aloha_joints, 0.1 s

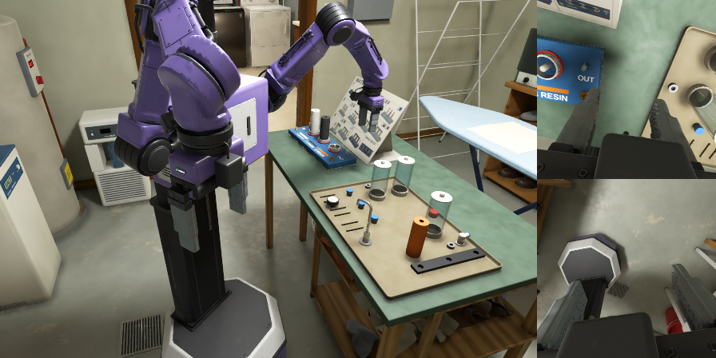R joints 170 -14 -35 100 47 -95 -8, 419 -383 416, 0 0 -100, 0 -100 0, 94. L joints 142 7 -64 110 57 -62 -13, 293 589 205, 0 0 -100, 84 -55 0, 56. Torso joints 726. Base. Camera 723 -674 736, -50 70 -51, 82 58 -1
[2.471, 0.121, -1.121, 1.915, 0.997, -1.085, -0.228, 0.60, 2.960, -0.252, -0.607, 1.751, 0.816, -1.665, -0.139, 1.00, 0.726, 0.000, 0.000, 0.000]

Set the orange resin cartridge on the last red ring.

[2.434, 0.015, -0.993, 1.900, 1.034, -1.099, -0.073, 0.60, 2.960, -0.251, -0.607, 1.751, 0.817, -1.666, -0.138, 1.00, 0.726, 0.000, 0.000, 0.000]
